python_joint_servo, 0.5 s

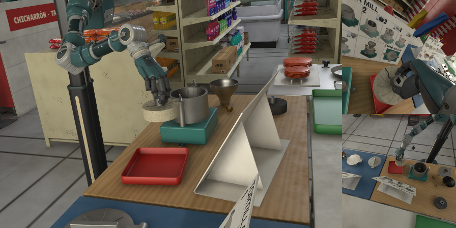R joints 3 52 25 85 30 -76 27, 454 -630 228, 0 1 -100, 67 -74 -1, 26, tips 15 26 124, 24 67 126, 4 67 126, -10 43 56, -22 42 51. Torso joints 842. Base. Camera 690 -1708 588, -17 92 -36, 98 15 -9
arm.servo_j([0.045, 0.900, 0.441, 1.484, 0.529, -1.319, 0.463])
arm.gripper.move(0.026)
arm.move_thumb(0.015, 0.026, 0.124)
arm.move_index(0.024, 0.067, 0.126)
arm.move_middle(0.004, 0.067, 0.126)
arm.move_ring(-0.010, 0.043, 0.056)
arm.move_little(-0.022, 0.042, 0.051)
torso.move(0.842)
base.move(0.000, 0.000, 0.000)

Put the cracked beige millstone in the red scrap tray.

arm.servo_j([0.091, 0.850, 0.402, 1.138, 0.484, -1.028, 0.386])
arm.gripper.move(0.011)
arm.move_thumb(0.018, 0.063, 0.108)
arm.move_index(0.021, 0.046, 0.119)
arm.move_middle(0.005, 0.047, 0.117)
arm.move_ring(-0.011, 0.042, 0.056)
